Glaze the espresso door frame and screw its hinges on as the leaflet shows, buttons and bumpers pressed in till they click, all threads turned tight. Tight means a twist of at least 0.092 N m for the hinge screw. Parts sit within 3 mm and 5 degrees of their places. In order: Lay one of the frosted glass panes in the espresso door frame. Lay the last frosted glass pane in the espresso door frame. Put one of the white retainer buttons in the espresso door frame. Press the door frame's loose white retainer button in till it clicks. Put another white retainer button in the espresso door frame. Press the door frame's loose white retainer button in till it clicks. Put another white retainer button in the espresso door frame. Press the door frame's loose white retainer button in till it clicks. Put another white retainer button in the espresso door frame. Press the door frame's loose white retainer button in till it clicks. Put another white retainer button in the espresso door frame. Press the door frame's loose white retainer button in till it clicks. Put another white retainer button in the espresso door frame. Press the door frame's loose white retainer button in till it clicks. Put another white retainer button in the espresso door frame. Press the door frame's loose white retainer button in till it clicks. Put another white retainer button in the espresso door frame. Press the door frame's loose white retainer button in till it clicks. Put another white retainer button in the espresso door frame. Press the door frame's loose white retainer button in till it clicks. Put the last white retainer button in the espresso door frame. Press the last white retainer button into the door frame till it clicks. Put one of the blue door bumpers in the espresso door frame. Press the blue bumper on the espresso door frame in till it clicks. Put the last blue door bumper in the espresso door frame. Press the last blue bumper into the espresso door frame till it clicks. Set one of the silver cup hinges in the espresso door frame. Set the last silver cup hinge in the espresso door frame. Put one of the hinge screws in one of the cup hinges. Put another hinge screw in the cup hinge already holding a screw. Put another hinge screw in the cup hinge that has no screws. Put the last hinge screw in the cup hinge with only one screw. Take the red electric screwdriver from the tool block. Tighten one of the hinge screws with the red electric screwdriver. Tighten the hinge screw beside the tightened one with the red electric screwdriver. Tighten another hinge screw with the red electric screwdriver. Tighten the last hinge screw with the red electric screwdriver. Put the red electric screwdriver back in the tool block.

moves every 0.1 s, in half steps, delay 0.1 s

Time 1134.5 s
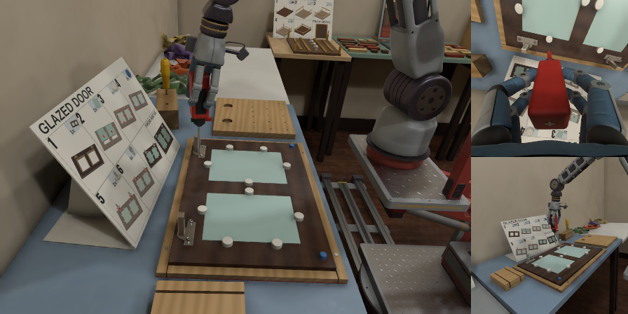C531 R480574443479598496521501402035t518475646i518526646m482525646r482477646e579478464

R501492385498506499500
R501496385
R502496384500504500500
R502500384500504500500
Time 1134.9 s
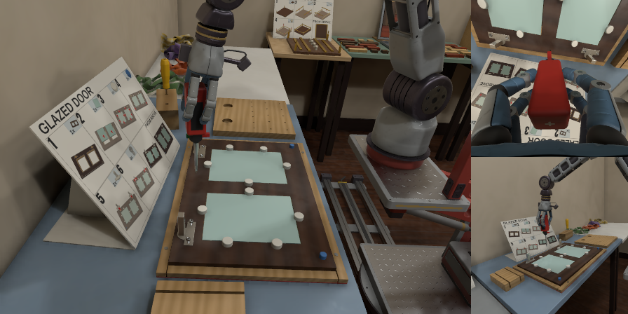C531 R480573419479598496518500402035t518475646i518526646m482525646r482477646e577480455

R501502385499504502500
R501508392499504502500
R501512402497504500500
R500520434498502499500
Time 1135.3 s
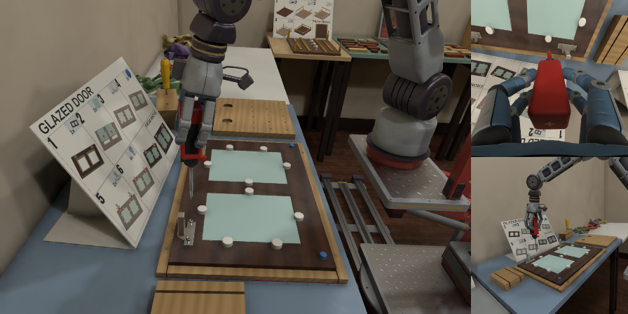C531 R480574396478598497515500401035t518475646i518526646m482525646r482477646e573485444

R502522467
R500516490
hold
hold
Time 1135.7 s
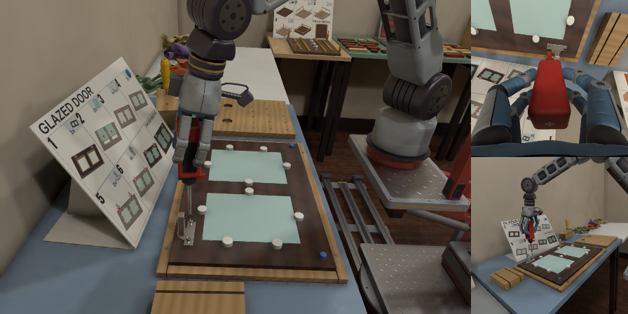C531 R480578389479598497515500401035t518475646i518526646m482525646r482477646e570489438

hold
R502502501500502500500
R503508500502502501500
R503510500502502501500
R503510500
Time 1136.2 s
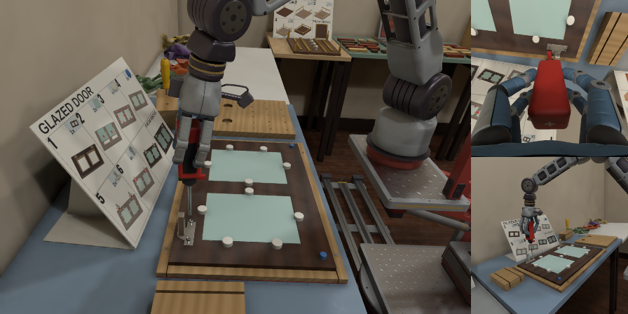C531 R480579389479598497514500401035t518475646i518526646m482525646r482477646e570489438

R500508500
R500508500
R500508500
R502512501
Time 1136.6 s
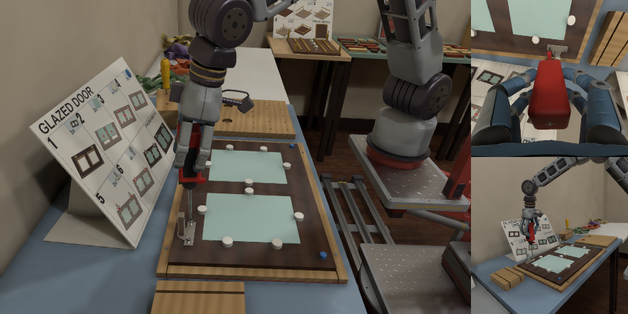C531 R480581389478598498513501401035t518475646i518526646m482525646r482477646e570489438

R500516500
R500520500501500498500
R500520500
hold
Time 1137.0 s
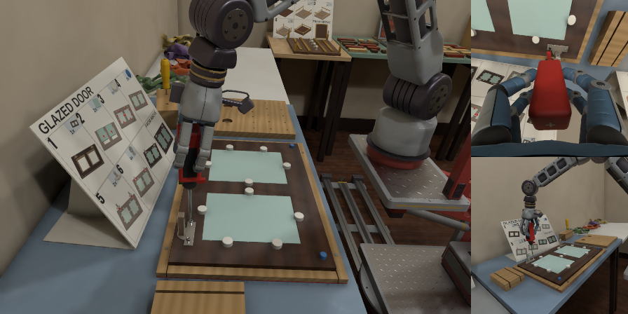C531 R480581389478598498513501401035t518475646i518526646m482525646r482477645e569489438

R500522500
Rm500461481r500538481
R502522501
hold
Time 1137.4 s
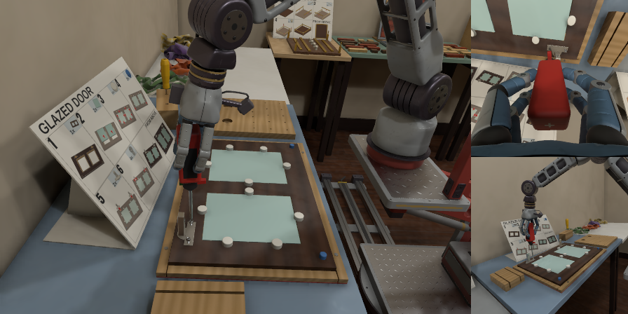C531 R480581389478598498513501401035t518475646i518526645m482525646r482477646e569489438

hold
R500522500
hold
hold
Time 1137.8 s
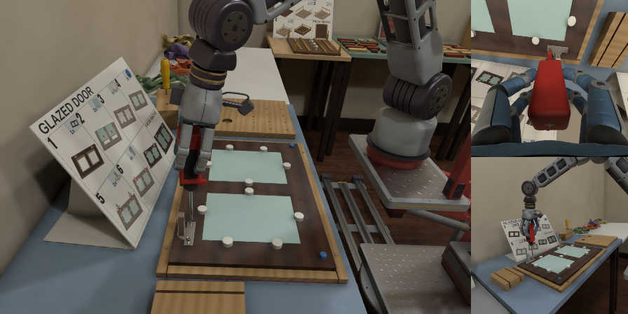C531 R480582389478598498513501401035t518475646i518526645m482525645r482477645e569489437

R500520500
R501520498
R500520500
R502520501
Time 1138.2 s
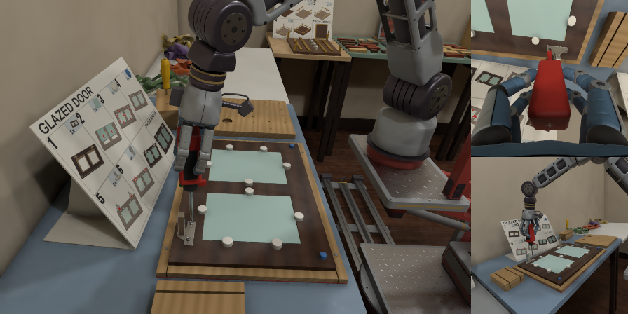C531 R480582389479598498513501401035t518475646i518526645m482525645r482477645e569490437

R502520501
R500520500
R500520500
hold
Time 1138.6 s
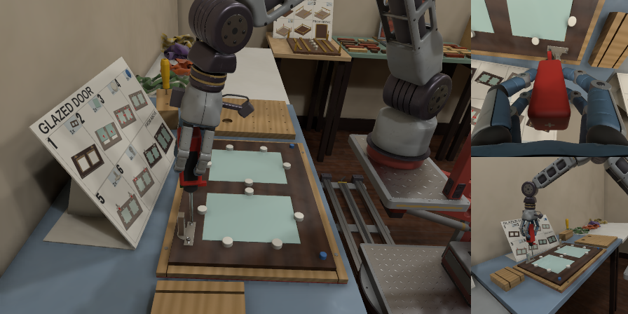C531 R480583389478598498513501401035t518475646i518526645m482525645r482477645e569490437

R502520501
hold
hold
hold
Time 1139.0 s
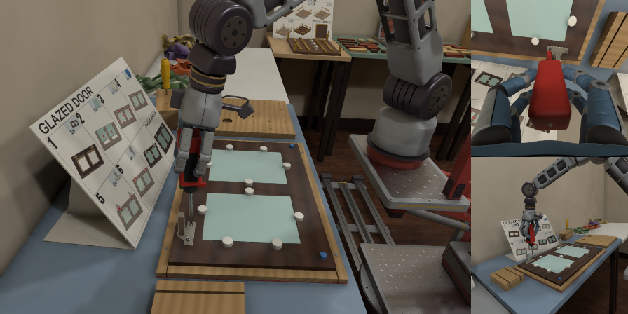C531 R480584389478598498513501401035t518475646i518526645m482525645r482477645e569490437

hold
hold
hold
hold
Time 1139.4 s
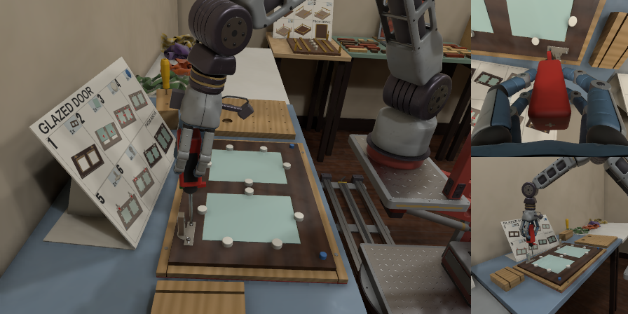C531 R480584389478598498514501401035t518475646i518526645m482525645r482477645e569490437

hold
hold
hold
hold
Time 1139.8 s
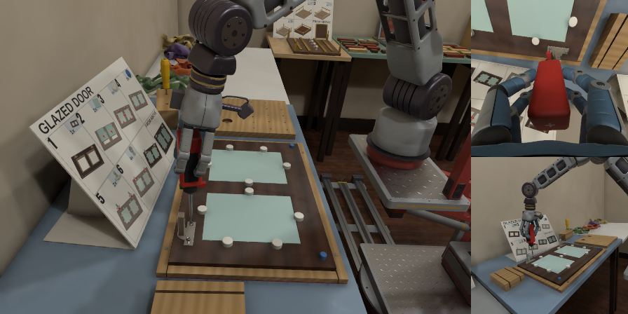C531 R480584389478598498515501401035t517474646i518525645m482526645r482477645e569490437

R500516500
hold
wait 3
R500510500500494500500
R500504500498484499500
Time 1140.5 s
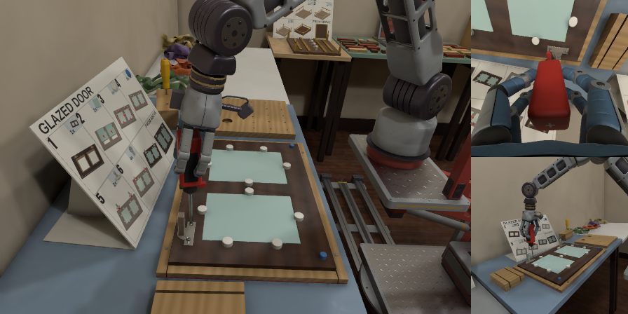C531 R480584389478598498516501401035t517474646i518526645m482526645r482477645e569490437

R500500500498486499500
R499496502
R500492500
R500486500
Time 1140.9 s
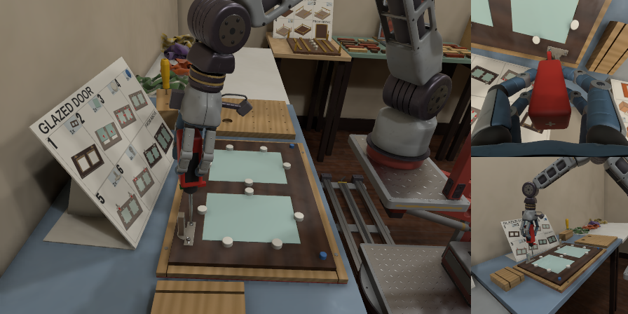C531 R480584389479598496524501403035t518475646i518526646m482525646r482477646e569490438

R500478500
R500474500
R500470500
R500466500
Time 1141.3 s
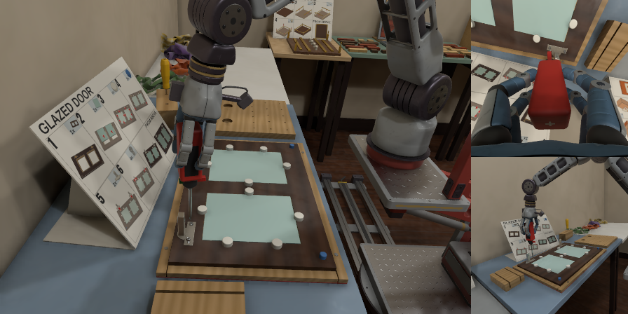C531 R480579389479598495523501403035t518475646i518526646m482525646r482477646e570489439

R500458500
R500454500
R500452500
R500456493500504500500
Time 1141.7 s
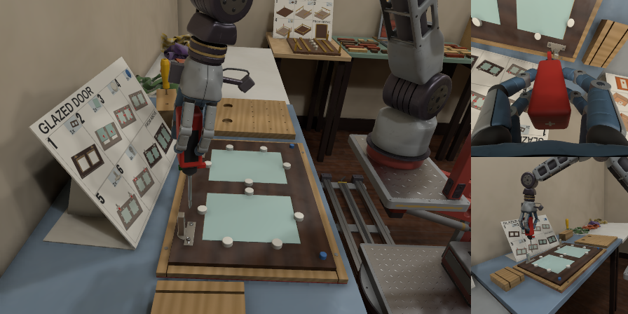C531 R480571389479598495523500403035t518475646i518526646m482525646r482477646e571487440

R502472460500514500500
R502494428500522500500
R502534432500520500500
R502558460499512502500
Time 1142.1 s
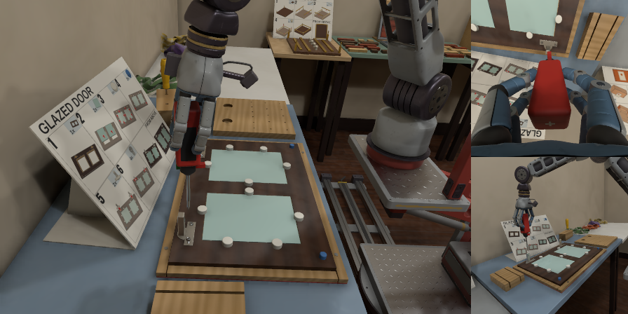C531 R481567380479598497513500401035t518475646i518526646m482525646r482477646e571489436

R500560486499506502500
R502542494
R500520500
hold
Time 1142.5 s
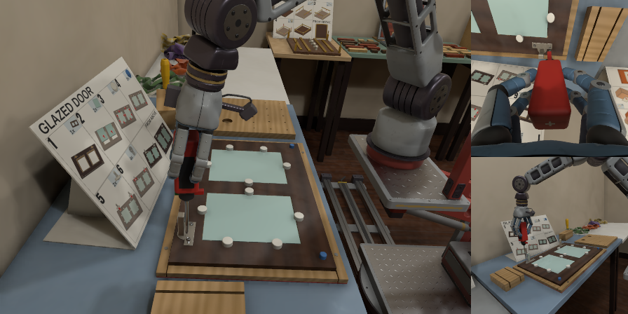C531 R481578376478598498509500400035t518475646i518526646m482525646r482477646e568493431

hold
hold
R500500500501496498500
R498504499501494498500
R498508499501494498500
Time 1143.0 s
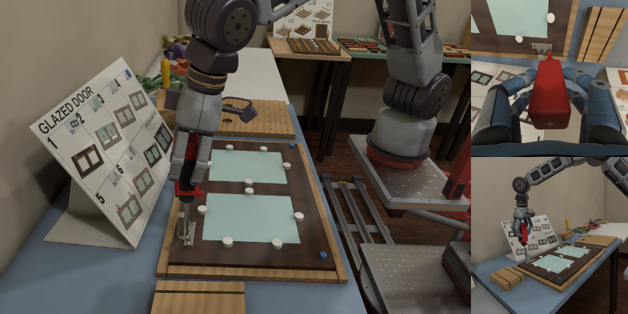C531 R481579376478598498510500401035t518475646i518526646m482525646r482477646e568493431

R500508500
R500508500
R500508500
R500510500
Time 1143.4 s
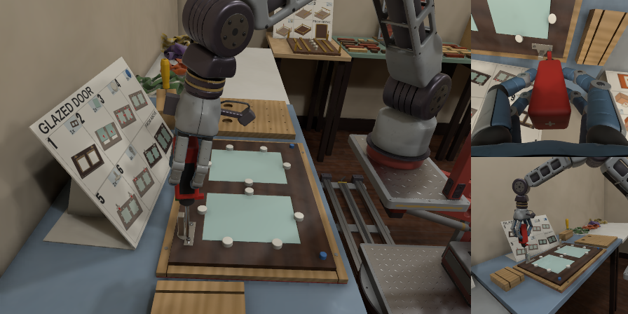C531 R480581376479598498513501401035t518475646i518526646m482525646r482477646e567494431

R500510500
R500514500
R500516500
R502518501
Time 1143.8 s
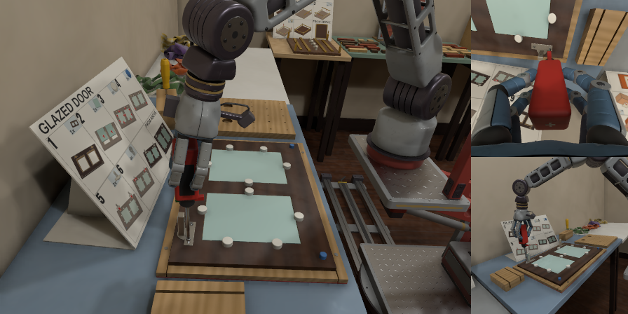C531 R480581376479598498513501401035t518475646i518526646m482525645r482477645e567494431

hold
R502518501
R500518500
R500518500
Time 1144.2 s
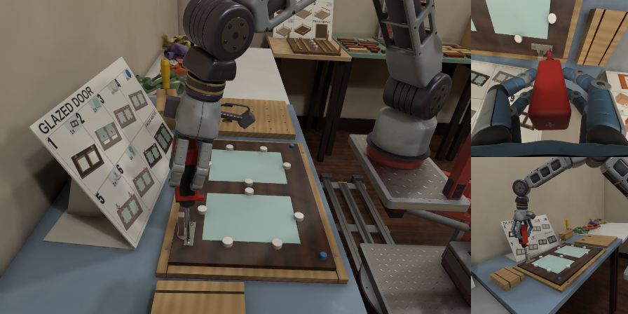C531 R480582376479598498513500401035t518475646i518526646m482525645r482477645e567494431

R500520500
hold
hold
R502520501
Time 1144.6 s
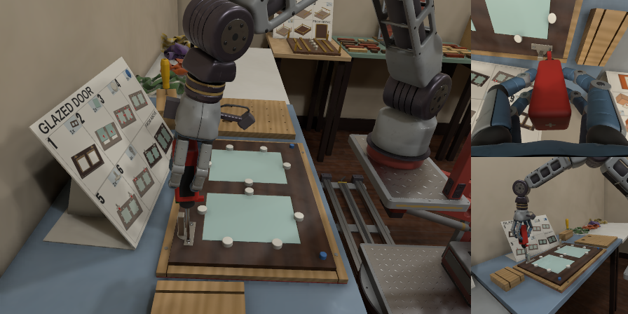C531 R480582376479598498513501401035t518475646i518526646m482525645r482477645e567494430

hold
hold
R500518500
R500518500
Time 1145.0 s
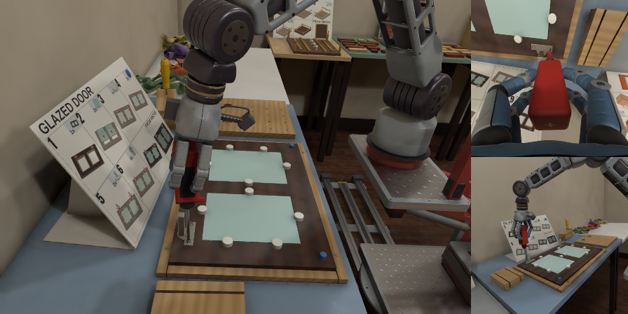C531 R480583376479598498513501401035t518475646i518526646m482525645r482477645e567494430

R500518500
R500518500
R500518500
R502518501
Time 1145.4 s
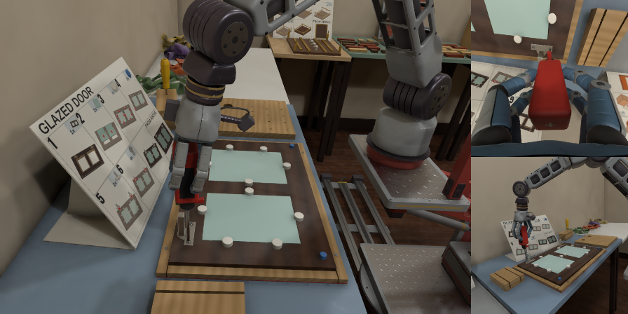C531 R480583376479598498513501401035t518475646i518526646m482525645r482477645e567494430

R502518501
hold
hold
hold
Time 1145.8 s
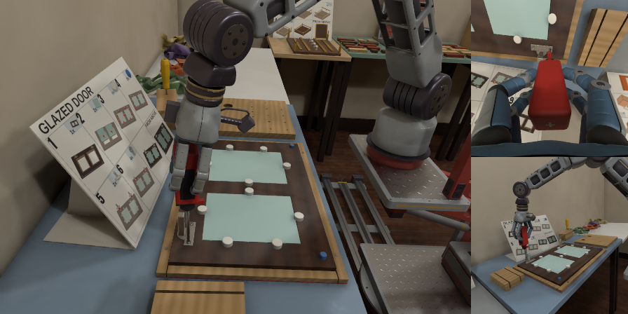C531 R480584376479598498513501401035t518475646i518526646m482525645r482477645e567494430

hold
R500516500
hold
hold
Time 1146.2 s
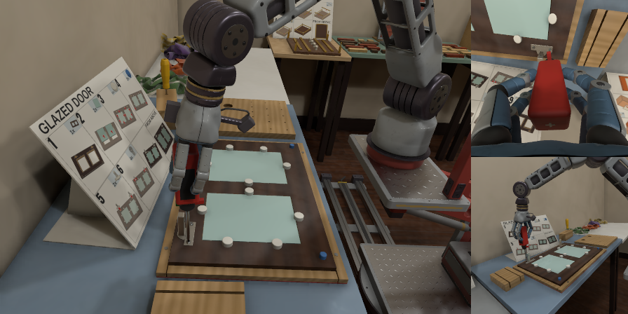C531 R480584376479598498514501401035t518475646i518526645m482526645r482477645e567494430

hold
hold
hold
hold
R500510500500492500500t501530487i499461482m499461481r499537481
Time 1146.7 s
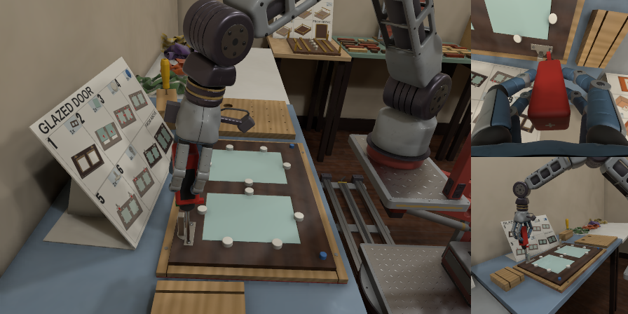C531 R480584376479598498515501401035t517474646i518525645m482526645r482477645e567494430

R499506502500482500500
R499502502498486499500
R499496502
R500492500500500500500
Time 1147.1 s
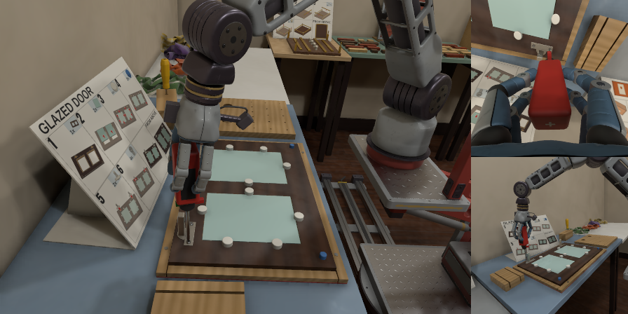C531 R480584376480598495524500403035t519475646i518526646m482525646r482477646e567494431

R500486500i499460480m499461481
R500480500
R500474500
R500468500
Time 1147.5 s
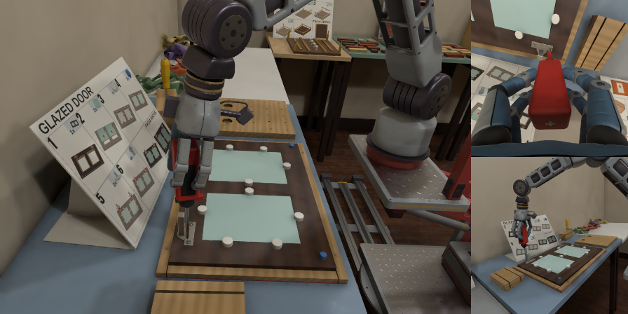C531 R480581376479598496524501403035t519475646i518526646m482525646r482477646e567494431

R500462500
R500456500
R500452503
R497452510
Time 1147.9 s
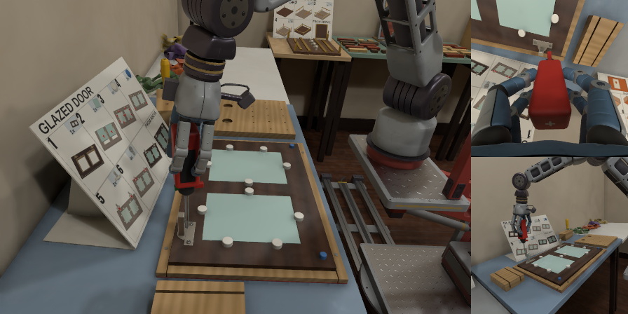C531 R480573376479598496524501403035t519475646i518526646m482525646r482477646e568492432

R494458525
R484470560500502500500
R477480591
R473486611500502500500
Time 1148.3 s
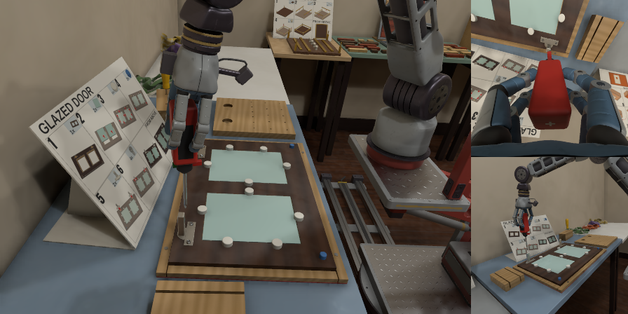C531 R478566385479598496523501403035t519475646i518526646m482525646r482477646e570490436

R473488613501502498500
R472490615501504498500
R473494613
R473494613
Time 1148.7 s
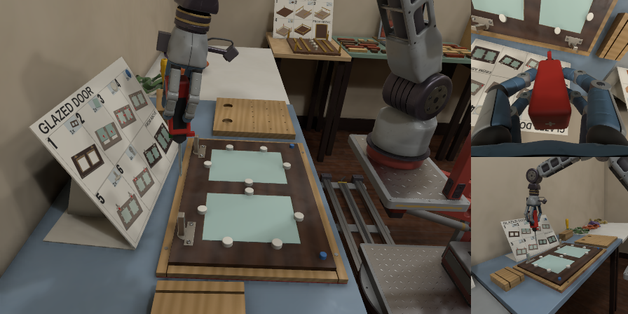C531 R473564408480598496521500402035t519475646i518526646m482525646r482477645e570486447

R473494613502502501500
R470494614502504501500
R473494613
R472498615500502500500
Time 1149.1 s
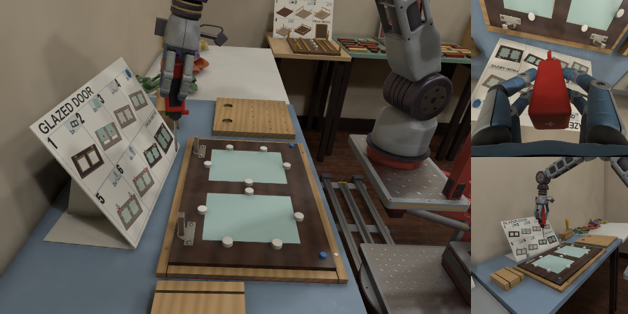C531 R467563432479598497519501402035t519475646i518526646m482525646r482477645e570484456

R473496613500502500500
R470498614500504500500
R473498613
R472498615
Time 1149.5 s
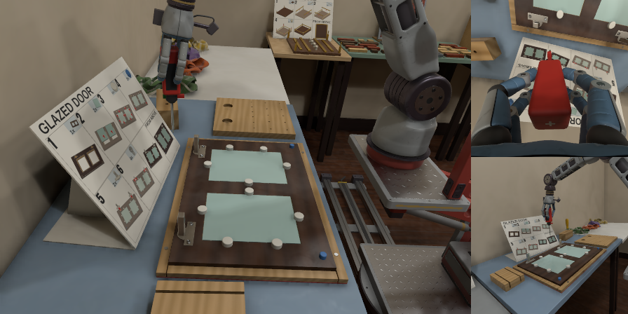C531 R462563456479598497518500402035t519475646i518526646m482525646r482477645e567484465

R473498613502502501500
R471500612502504501500
R473500613
R472500615500504500500
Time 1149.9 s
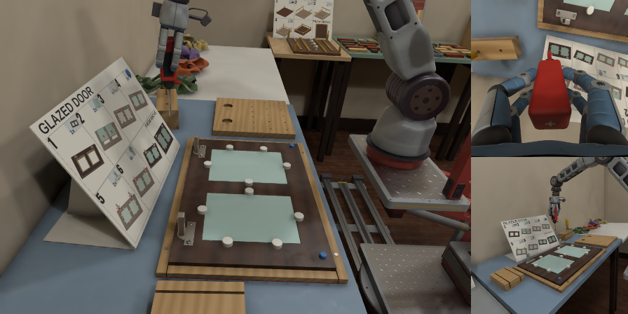C531 R456563479479598498516501401035t519475646i518526646m482525646r482477645e563487474

R470502614
R471504612
R471506612502502501500
R475508607
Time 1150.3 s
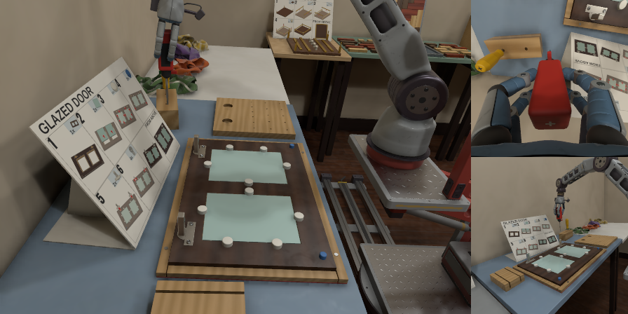C531 R451564503479598498515501401035t519475646i518526646m482525646r482477645e556493484

R476510596502504501500
R484516567
R492520536
R497514510
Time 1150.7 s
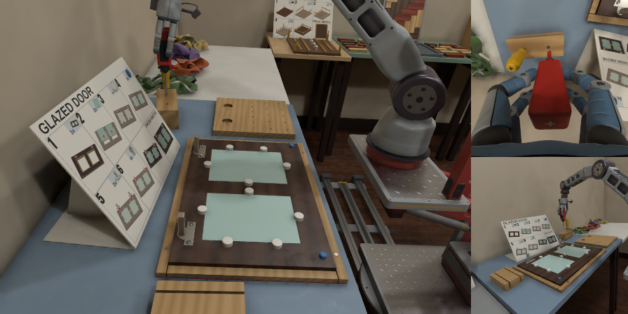C531 R447567520479598499513501401035t519475646i518526646m482525646r482477645e550500493

hold
R500496500
hold
R500500500
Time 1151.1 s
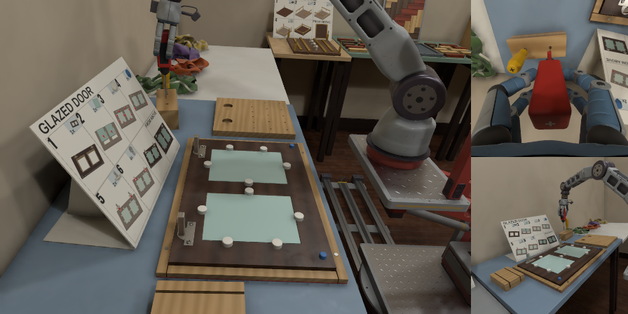C531 R446568521479598499513502401035t519475646i518526646m482525646r482477645e550501494

R500510500498498499500
R500522500
R499536502
R500544500
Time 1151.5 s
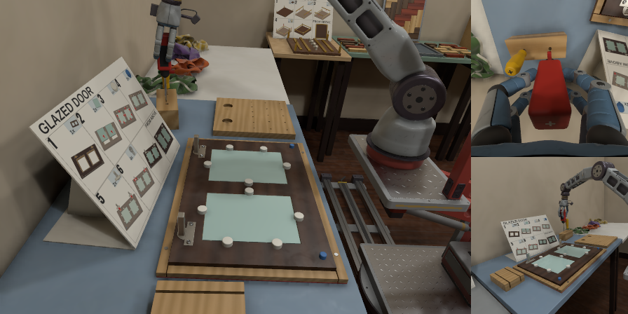C531 R446572521479598498513501401035t519475646i518526646m482525646r482477645e549502494

R500554500
R501558498
R500550500
R500536500
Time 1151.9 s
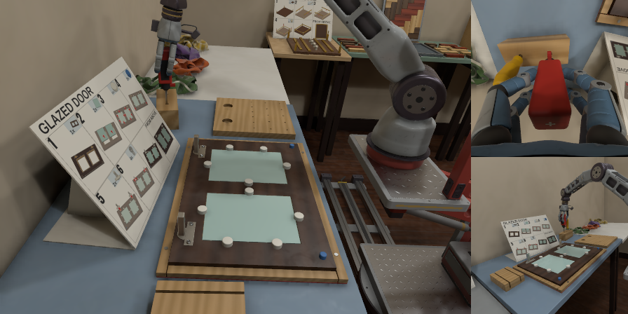C531 R446583521479598498513501401035t519475646i518526646m482525646r482477646e548503495

R500522500
R500516500
R500508500
hold
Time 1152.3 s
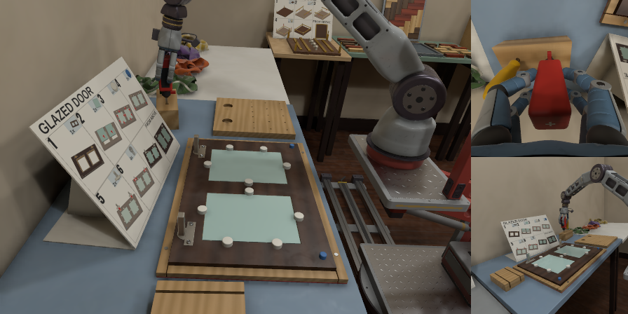C531 R446588521479598498514501401035t519475646i518526646m482525646r482477646e547505495

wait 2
Rt500515495i500478493m500479493r500521493
R500496500t500501500i500499500m500499500r500501500
Rt500499500i500501500m500501500r500499500
hold
Rt500500499
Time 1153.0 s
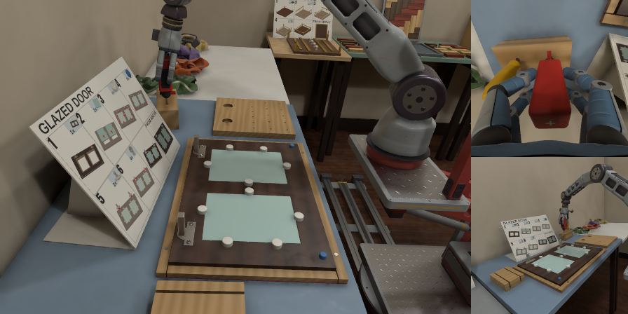C531 R446588521479598498513501401039t519473646i518528646m482527646r482475646e547505495

Rt500500499i500500499m500500499r500500499
Rt500496500i500504500m500504500r500496500
Rt500490500i500509500m500509500r500488500
Rt500489501i500510501m500510501r500487501
Rt500493501i500506501r500491501
